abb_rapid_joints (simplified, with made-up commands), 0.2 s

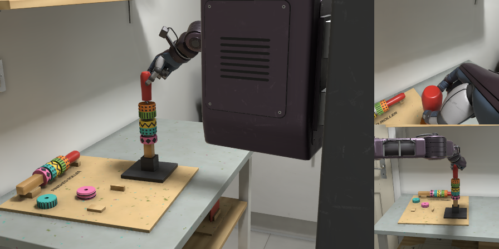R joints 98 79 -111 90 65 -27 87, 568 -427 287, 46 45 -76, 71 -71 1, 15, tips 12 21 104, 13 58 105, 5 37 53, -9 36 47, -18 35 42. Torso joints 783. Base. Camera -188 607 541, 50 -82 -29, -86 -51 -2
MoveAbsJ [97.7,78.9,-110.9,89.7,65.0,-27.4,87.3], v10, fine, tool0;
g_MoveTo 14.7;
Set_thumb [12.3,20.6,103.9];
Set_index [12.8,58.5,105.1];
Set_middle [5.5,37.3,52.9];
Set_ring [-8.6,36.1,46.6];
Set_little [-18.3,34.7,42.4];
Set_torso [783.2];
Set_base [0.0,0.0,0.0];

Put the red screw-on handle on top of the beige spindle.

MoveAbsJ [96.8,78.8,-110.9,89.7,63.9,-26.6,88.4], v30, fine, tool0;
g_MoveTo 0.0;
Set_thumb [13.4,34.6,100.0];
Set_index [14.8,43.6,101.1];
Set_ring [-8.7,36.3,46.3];
Set_little [-17.9,34.7,42.4];
Set_base [0.1,-0.2,0.0];
